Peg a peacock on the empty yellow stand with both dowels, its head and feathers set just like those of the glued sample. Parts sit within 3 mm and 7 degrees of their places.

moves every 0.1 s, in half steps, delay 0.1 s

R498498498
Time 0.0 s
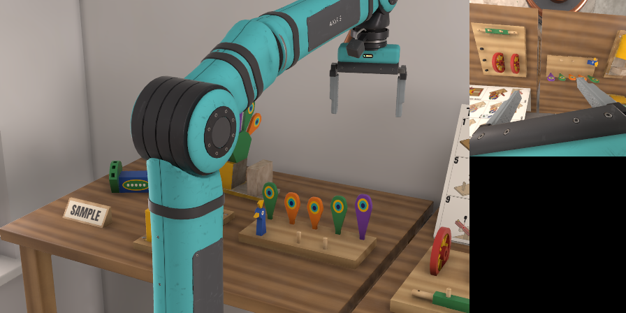C520 R561608608500600500403500523110

B500504499
B500514496
B501528491
B501542487
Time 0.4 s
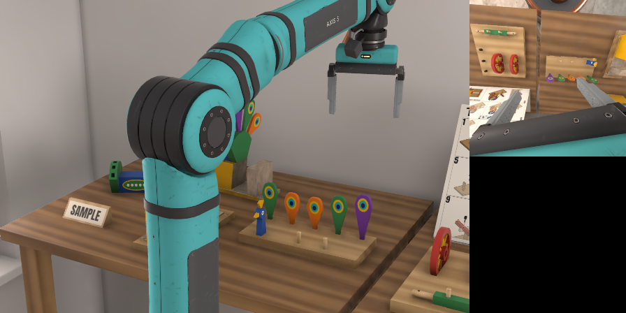C520 R557608609500600500403500524110

B501552484
B501559482
B502562482
B502561482
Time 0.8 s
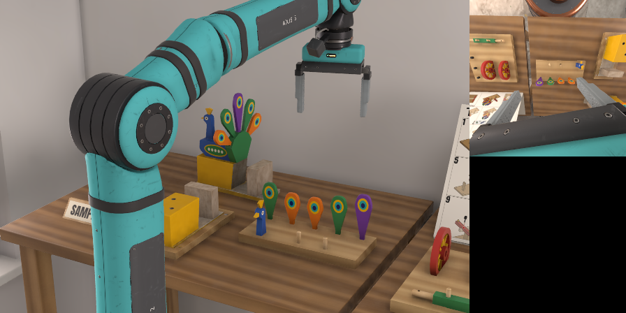C520 R540608611500600500404500529110

B501556483
B501548485
B501537489
B501523493
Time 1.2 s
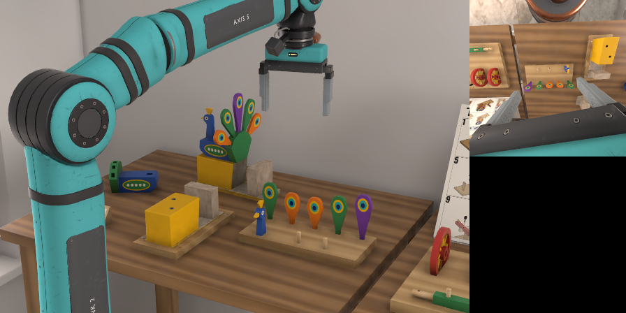C520 R525608614500600500406500533110

hold
hold
hold
hold
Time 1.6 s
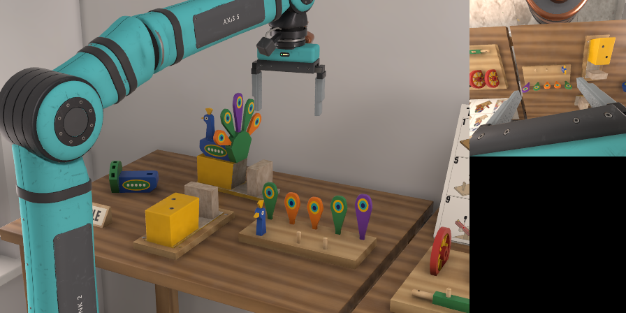C520 R524608614500600500406500534110

hold
hold
R498500498
R500516500500496500500
R502536504500494500500
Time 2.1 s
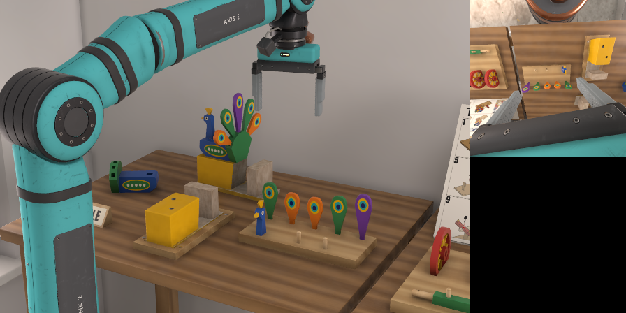C520 R524609614500600500406500533110

R508566508500488500500
R510592512500484500500
R514612514500480500500
R513620516500478500500
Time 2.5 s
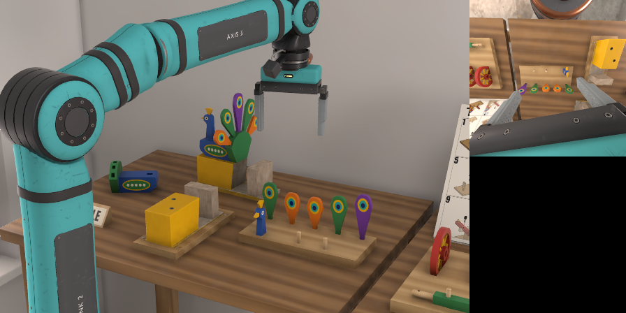C520 R526624616500600500403500525110

R514624514500478500500
R512624514502478500460
R512624514502478498460
R512624512502480498460
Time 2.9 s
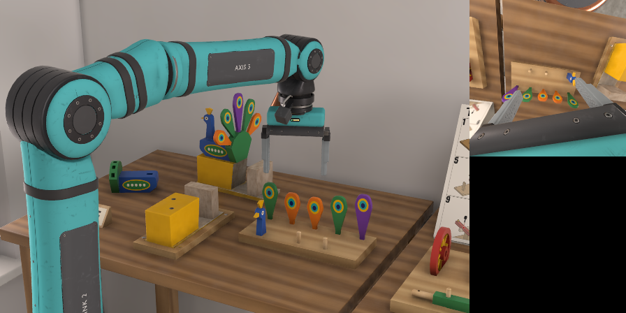C520 R529647619500600500401500511083

R510622512500482500460
R508614510500486500466
R504590506
R502564502502496498500
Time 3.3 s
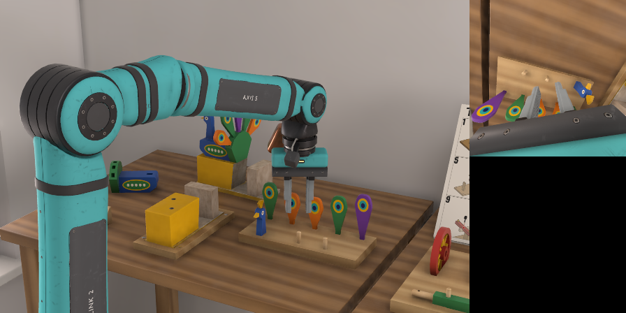C520 R531668621500600499400500502030

R500534500
R498512498500498500500
hold
hold
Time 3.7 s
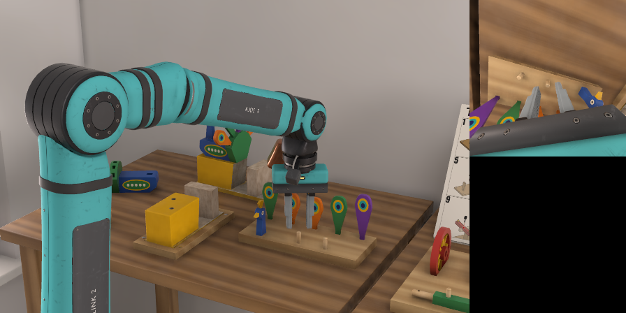C520 R531672621500600500400500500030

R498498500
hold
hold
R498496498
hold
hold
R496496500
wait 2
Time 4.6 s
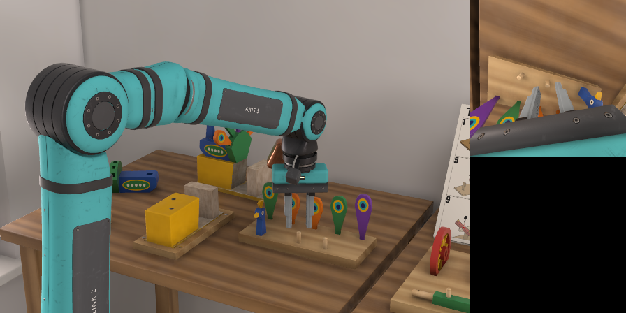C520 R530672622500600500400500500030

hold
R500510498
R500522498
R500532500
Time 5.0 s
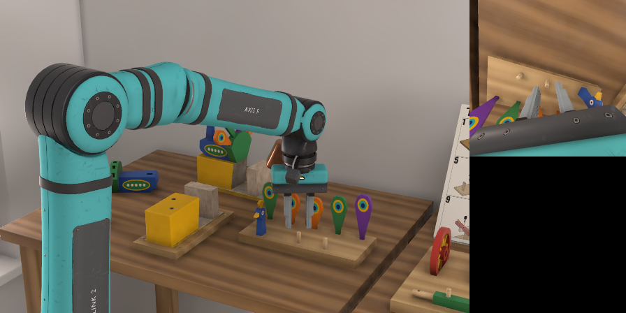C520 R531674622500600500400500500030

R498530500
R498520500
R498508498502500498500
R498500498
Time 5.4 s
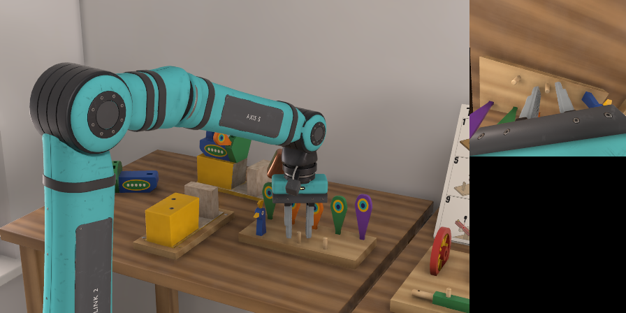C520 R531678622500600500400500500030

R498498498500500500470
R498498500500500500500
hold
hold
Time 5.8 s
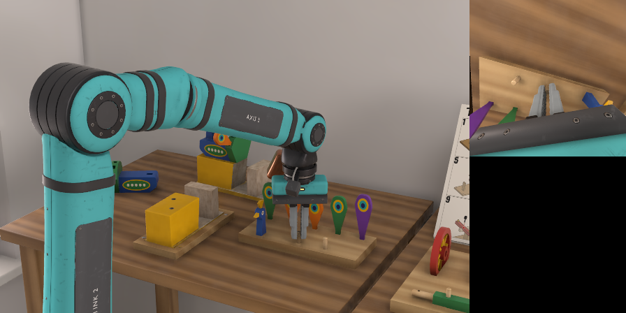C520 R531678622500600500400500500007

R498496498
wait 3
R498480500
R498462500
R492442500
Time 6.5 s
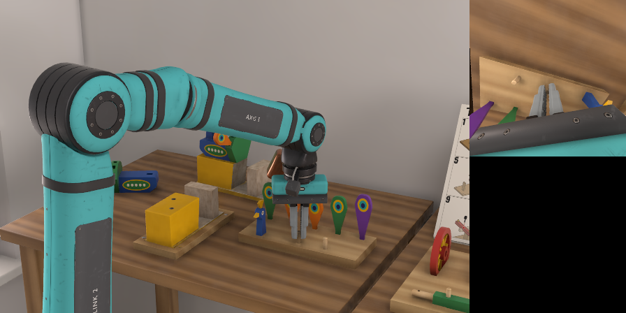C520 R531677622500600500400500500007

R480430501500498500500
R448428504500494500500
R416430509500490500500
R387440514500488500500
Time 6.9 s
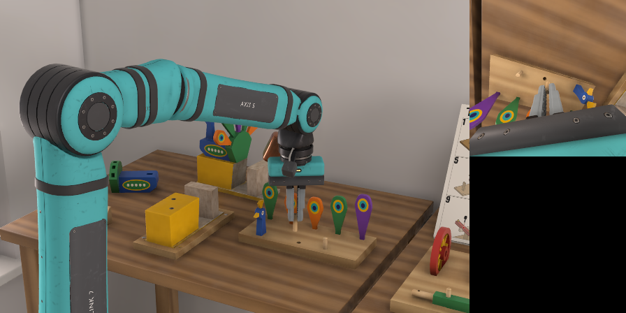C520 R525665622500600500400500498007

R375450516500488500500
R371462516500486502500
R369468516500486502500
R367472516500484502500
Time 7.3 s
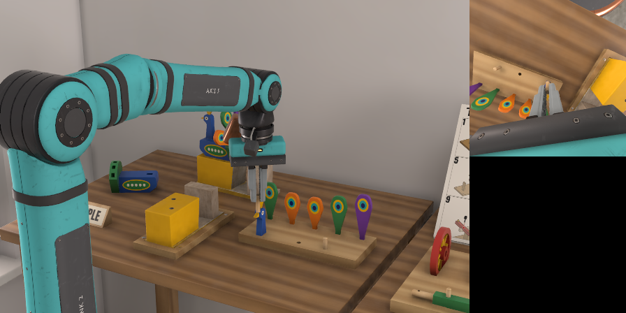C520 R504657625501600500401501490007

R367476516500486502500
R367478516500486502500
R369482516500486502500
R381490514500486502500
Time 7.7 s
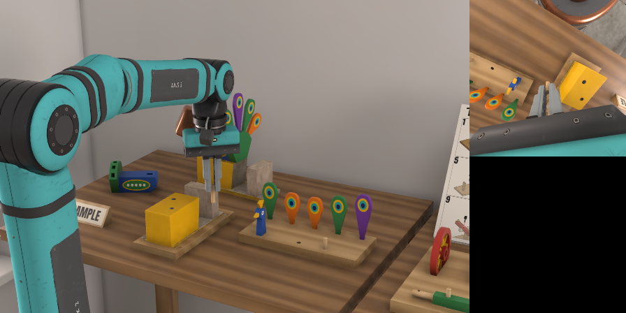C520 R480653628501600500402501481007

R402502511500488502500
R438514506
R468524501
R490520500
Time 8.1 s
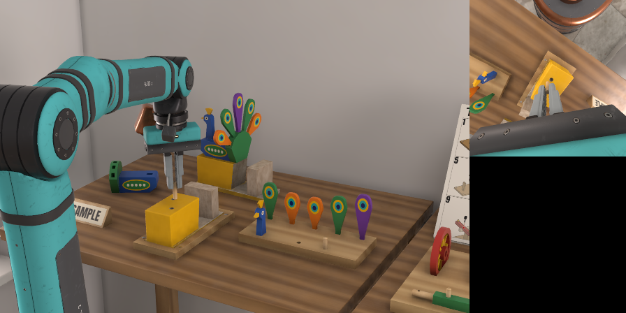C520 R464653630501600499403501475007

hold
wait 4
R500498498
R500498496
hold
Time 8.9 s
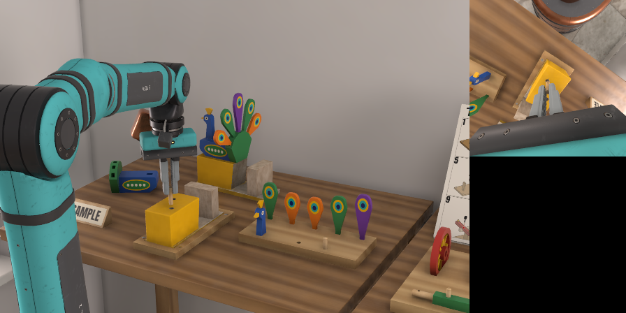C520 R464656630500600499403500475007

hold
hold
R500504498502500502500
R502508498504500502500
R502512498
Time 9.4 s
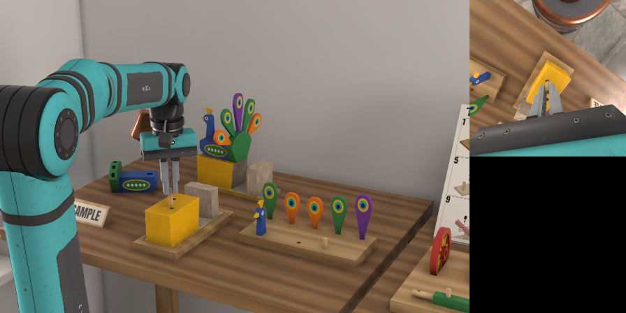C520 R464656630500600500403500475007

R500514498
R500520498
R500526498
R500530498
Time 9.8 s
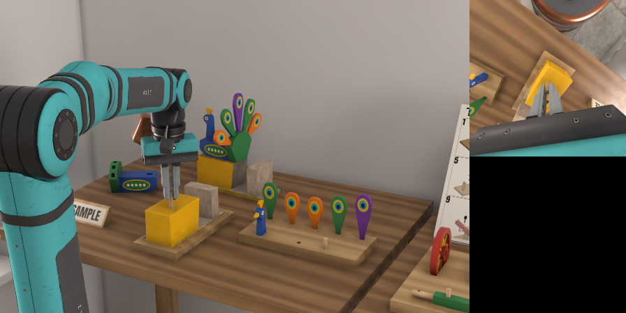C520 R464659630499600501403500475007

R500528498
R498518498
hold
R498500498
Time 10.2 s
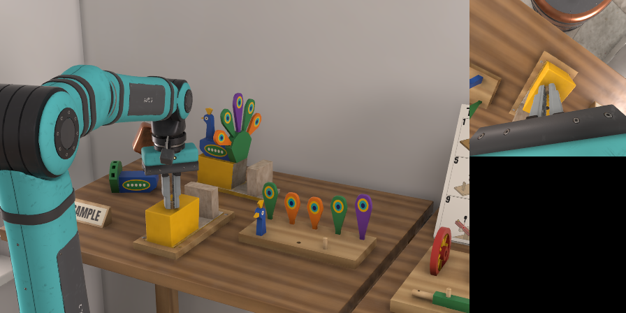C520 R464664630499600501403500475006

hold
hold
hold
R500498498500500500523
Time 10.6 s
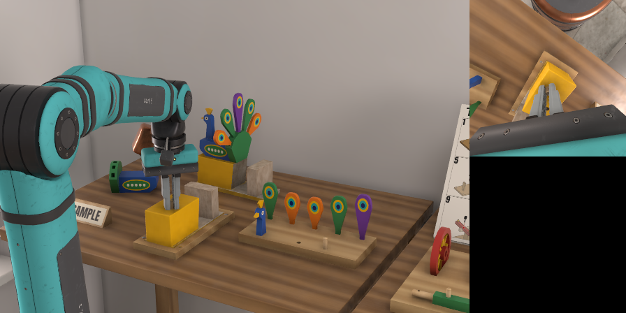C520 R464664630499600501403500475007

hold
hold
hold
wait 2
R500480498
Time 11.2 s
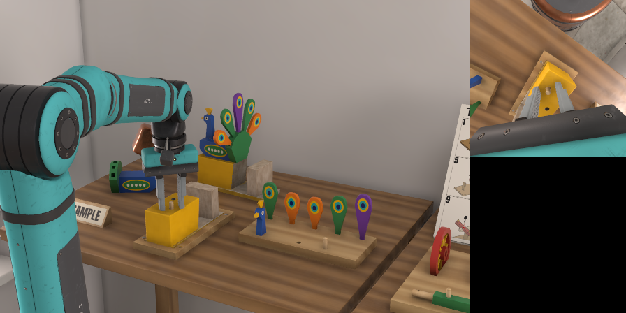C520 R464664630499600501403500475030

R504460498
R522440493502498500500
R548436488502494500500
R583452481500492500500
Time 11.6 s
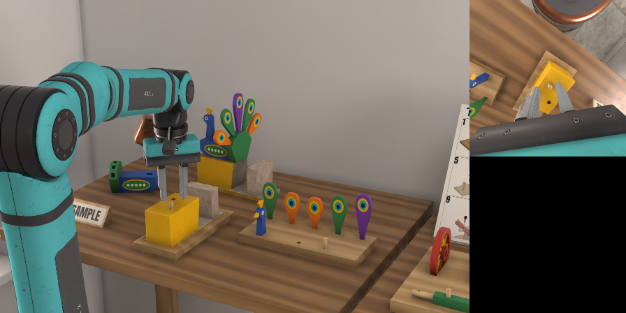C520 R468656629499600502404500474030

R611474476498490500500
R627496474498488498500
R631506472498488498500
R629512470500488498500
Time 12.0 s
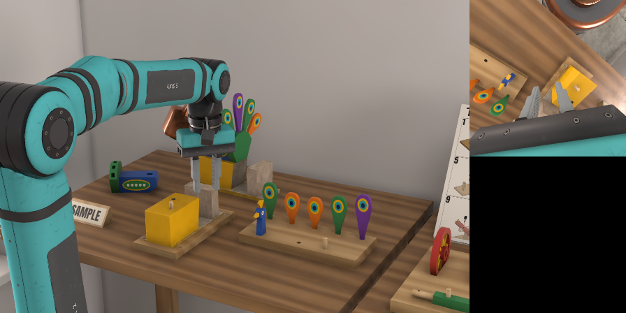C520 R489653625499600501406499467030

R629516472500488498500
R629520472500488498500
R629524472498488498500
R629530472498488498500
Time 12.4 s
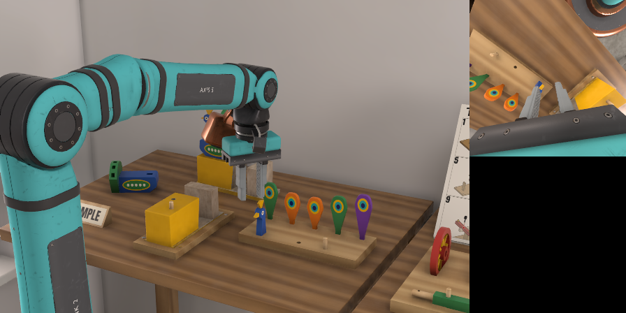C520 R512657620499600501408499460030

R627532472498488498500
R625540472498488498500
R619548474498488498500
R597564479498490498500
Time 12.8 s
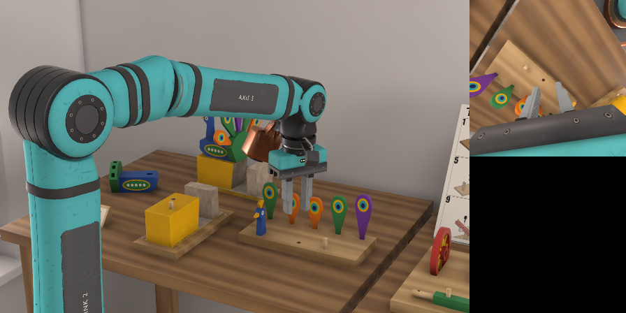C520 R534664616499600500412499453030

R571574484500492496500
R538574491
R516560497500498498500
R502536498
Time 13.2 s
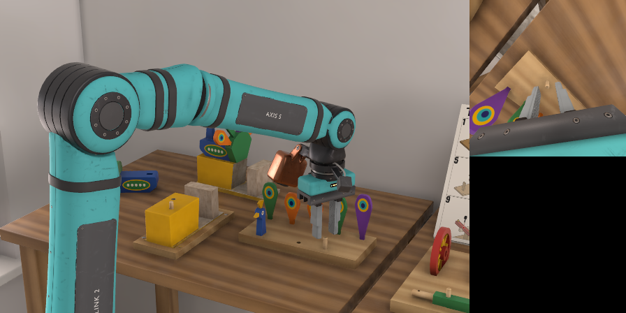C520 R544676614499600500413500450030

hold
hold
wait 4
R496498500
hold
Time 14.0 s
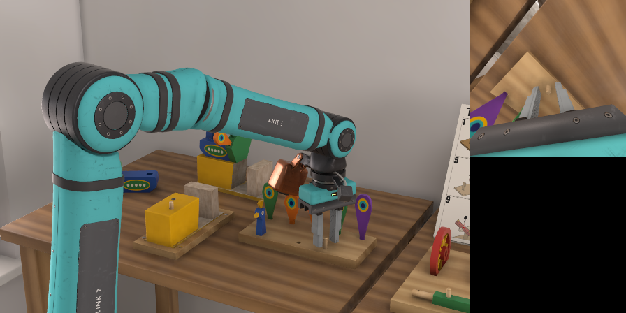C520 R544678614500600500413500450030

hold
hold
R498496500500500500470
hold
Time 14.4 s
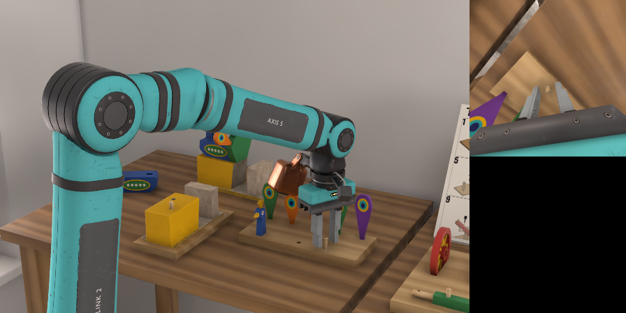C520 R544678614500600500413500450024

hold
hold
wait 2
R496482498
R496466498
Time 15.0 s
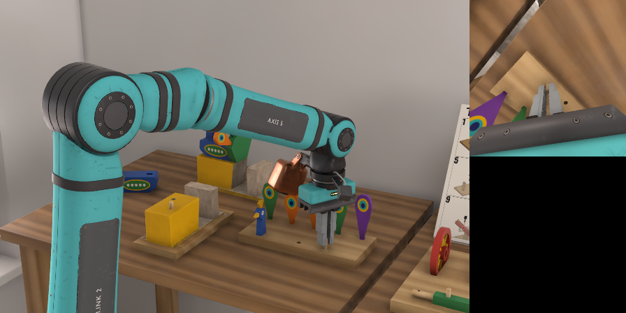C520 R544678614499600500413500450007

R488448500500498498500
R474442501500496500500
R440444502500490500500
R410454505500486500500
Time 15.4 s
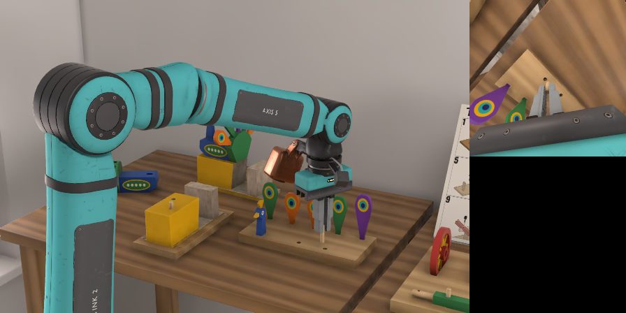C520 R540669614500600500415500448007

R386460506500482500500
R378466508500480500500
R376470510500478502500
R375472516500478502500
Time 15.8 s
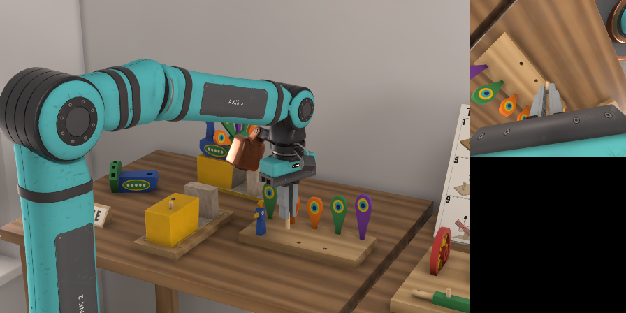C520 R519663616501600500421500438007

R377472524500478502500
R379472532500478502500
R381470542500478502500
R386470550502478502500
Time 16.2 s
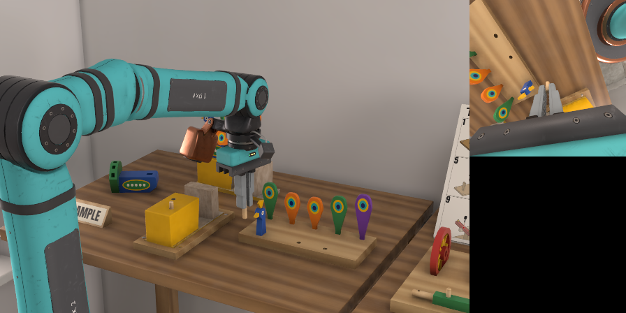C520 R497658621501600499431500428007

R390472560502478502500
R394474565502478502500
R396476571500478502500
R400478571500480502500
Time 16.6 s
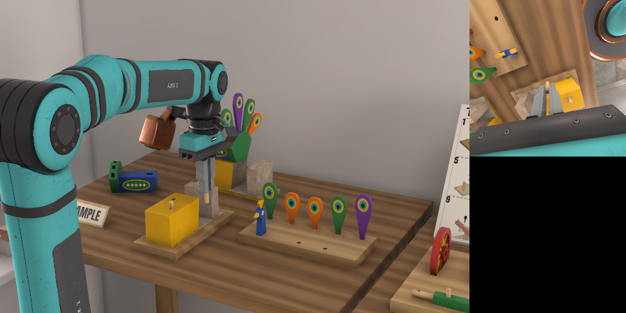C520 R478653632501600500441500419007

R412490565500482502500
R428502552502486502500
R455516533502490502500
R478522513
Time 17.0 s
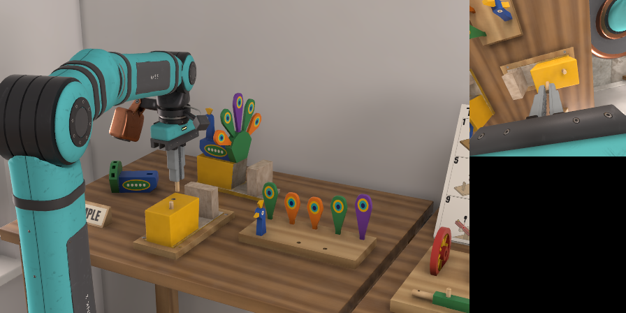C520 R465653642500600500449500414007

R494518504
R500508500500500500500
hold
hold
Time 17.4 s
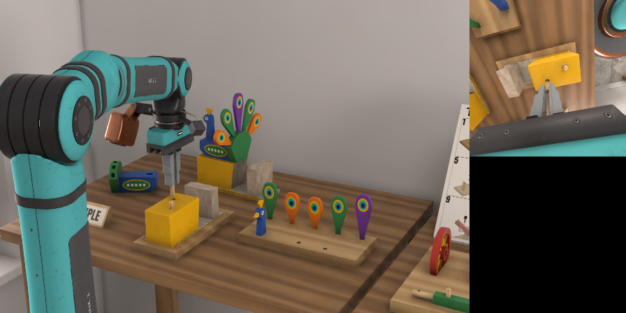C520 R464656642500600500450500414007

hold
hold
hold
R502500498
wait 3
R500502498
R500506498
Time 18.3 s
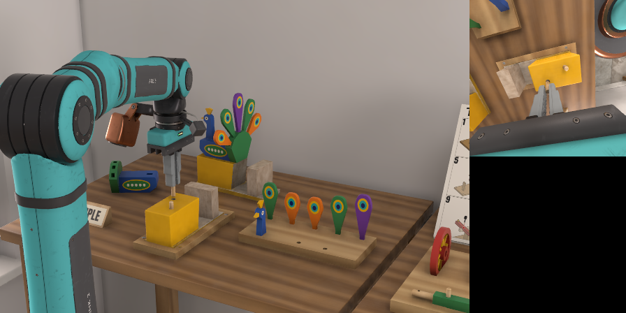C520 R464656642500600500449500414007

R500512498
R500514498
R500520498
R500526498
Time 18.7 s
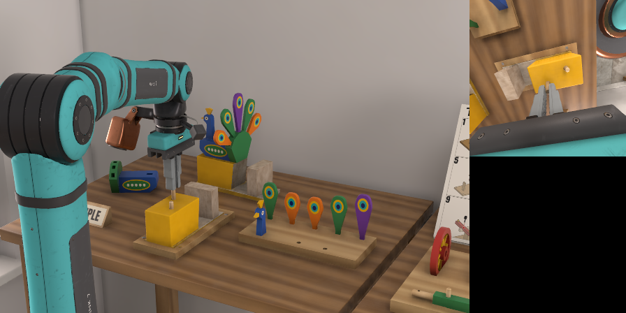C520 R464658642500600500449500414007

R500532498
R500526498
R500516498
hold
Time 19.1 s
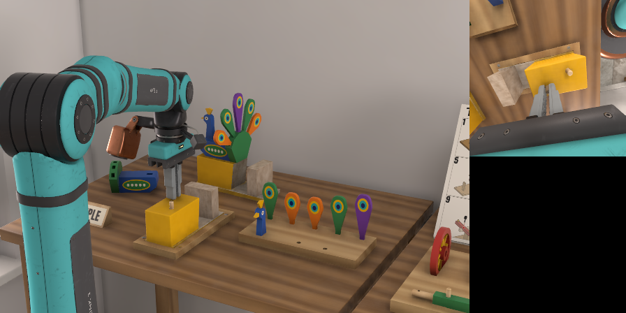C520 R464664642500600500449500414007

hold
R498502498500500500523
hold
hold
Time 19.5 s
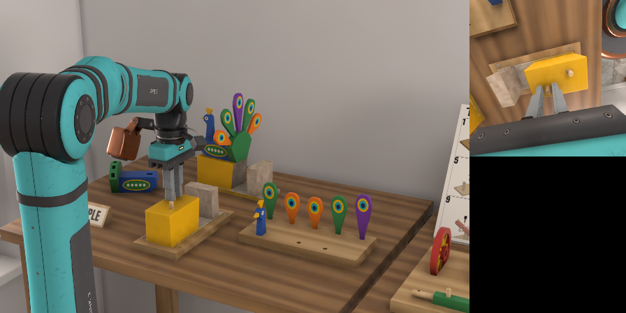C520 R464664642500600500449500414030

hold
R500496498
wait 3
R500482498
R498466502500500500540
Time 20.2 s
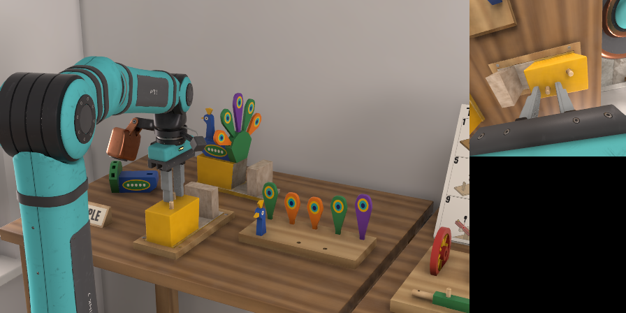C520 R464664642500600500449500414030

R489456522500494500540
R478458549500490500536
R465474579500484500500
R455488601500480500500
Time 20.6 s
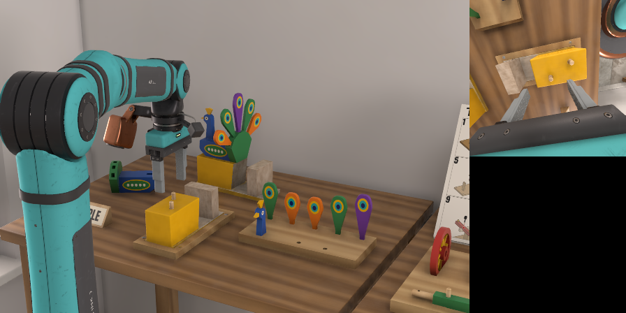C520 R461657650500600500454500411074

R450500610500476500500
R448504612500476500500
R448506612502476500500
R448508612502476500500
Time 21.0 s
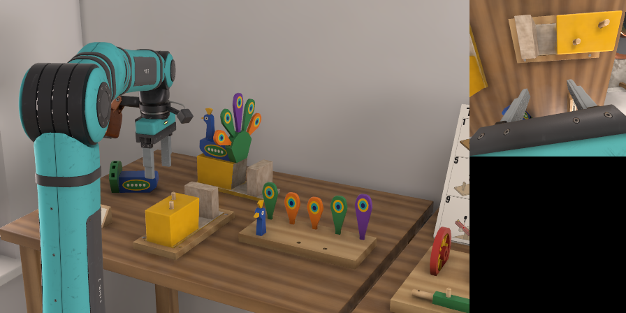C520 R452657670500600499468499405074

R448510612502476502500
R448510612502476502500
R450512612502476500500
R450514610502476500500
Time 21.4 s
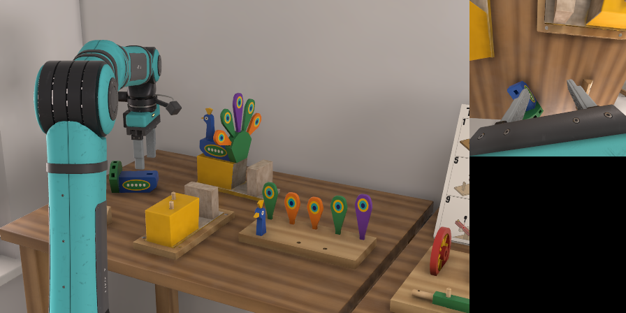C520 R442659691500600500482500402074

R453516607500478500500
R455518597500480500500
R466520575502484500500
R476520551502488500500
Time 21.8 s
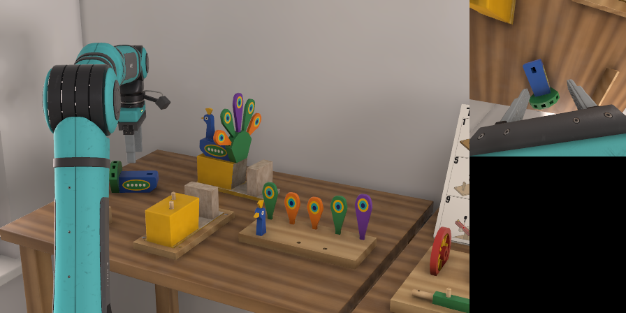C520 R434663709501600499495499400074

R489512526
hold
R500500500
hold
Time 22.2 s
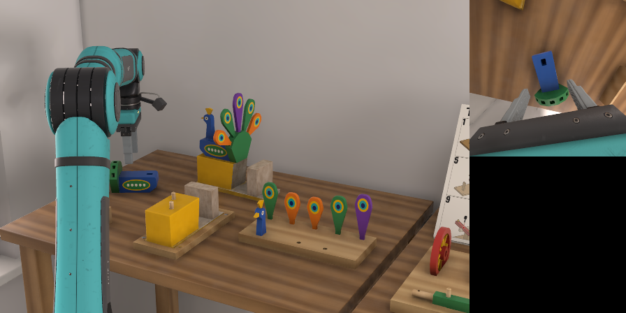C520 R433665712501600500498500400074

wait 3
R502496496
R504496496
hold
hold
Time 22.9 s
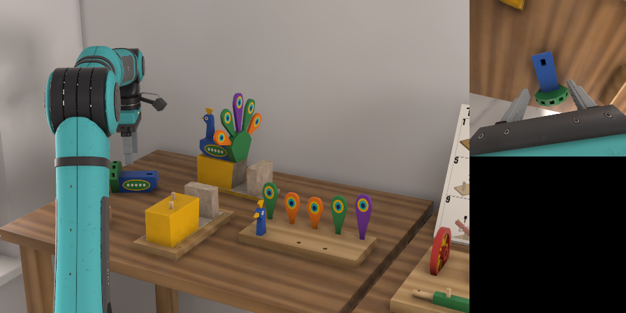C520 R433665712500600500498500400074

hold
R500516498
R500538498
R500566498500500502500
R500578498
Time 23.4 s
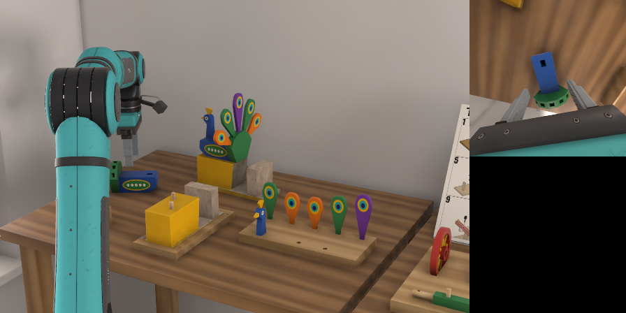C520 R433670712500600500498500400074

R500576498
R500562498
R500536498
hold
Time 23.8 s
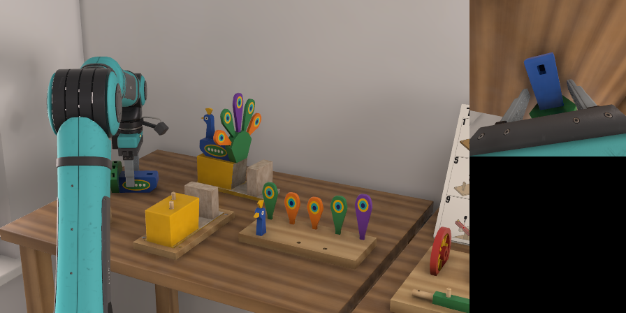C520 R433683712500600500498500400074

hold
R502496498502500500460
R502496498502500500460
R502496498500500500460
